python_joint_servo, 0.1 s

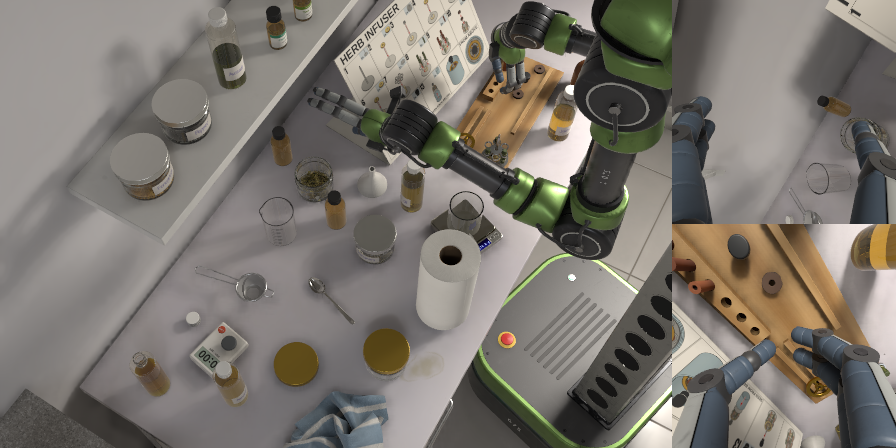R joints -21 -1 92 -22 -64 -137, 475 -100 96, -9 3 -100, -95 28 10, 15, tips 0 -16 145, 12 15 146, -12 16 147. L joints 22 -10 122 21 -84 4, 550 335 305, 92 14 -36, -27 -43 -86, 126, tips 0 75 145, 12 -74 147, -12 -74 147. Torso joints 751. Base. Camera -200 951 1588, 39 -30 -87, -68 -74 -5
right.servo_j([-0.367, -0.026, 1.614, -0.391, -1.117, -2.395])
right.gripper.move(0.015)
right.move_thumb(0.000, -0.016, 0.145)
right.move_index(0.012, 0.015, 0.146)
right.move_middle(-0.012, 0.016, 0.147)
left.servo_j([0.381, -0.181, 2.122, 0.369, -1.463, 0.062])
left.gripper.move(0.126)
left.move_thumb(0.000, 0.075, 0.145)
left.move_index(0.012, -0.074, 0.147)
left.move_middle(-0.012, -0.074, 0.147)
torso.move(0.751)
base.move(0.000, 0.000, 0.000)

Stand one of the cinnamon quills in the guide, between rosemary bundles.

right.servo_j([-0.288, 0.042, 1.533, -0.467, -1.167, -2.273])
